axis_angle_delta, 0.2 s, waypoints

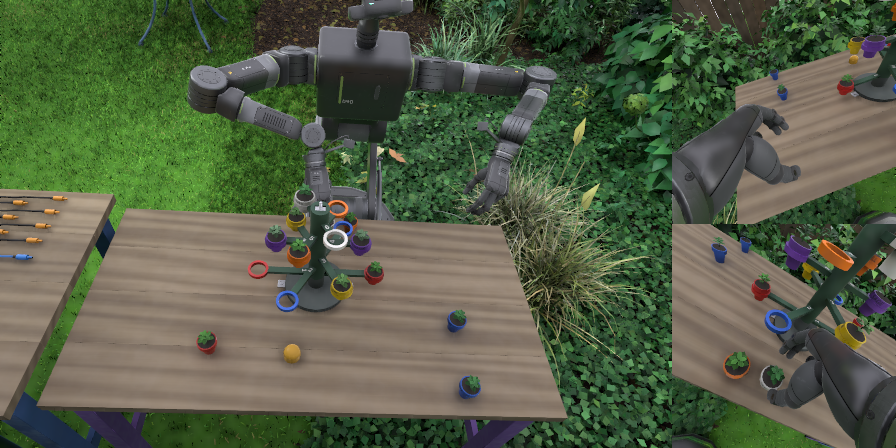R 465 -94 94, 0 20 -98, 100 1 0, 60, tips 15 9 124, 24 84 125, 7 84 125, -10 41 65, -21 39 59. L 482 303 182, 0 -42 -91, -100 -1 0, 61, tips 15 -9 125, 24 -84 126, 6 -84 126, -10 -40 66, -21 -39 60. Base. Camera 1329 -135 998, -67 5 -74, 0 100 7

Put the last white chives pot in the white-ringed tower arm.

right position: 0.0 0.0 -1.2; gripper: 5.4; thumb: 0.0 0.3 0.0; index: 0.0 -0.2 0.0; middle: 0.0 -0.2 0.0; ring: 0.0 0.0 0.0; little: -0.1 0.0 0.0
left position: 0.0 0.0 0.0; rotation: 0.85 0.52 -0.07 0.1; gripper: 6.1; thumb: 0.0 0.0 0.0; index: 0.0 0.0 0.0; middle: 0.0 0.0 0.0; ring: 0.0 0.0 0.0; little: 0.0 0.0 0.0
base: 0.0 0.0 0.0
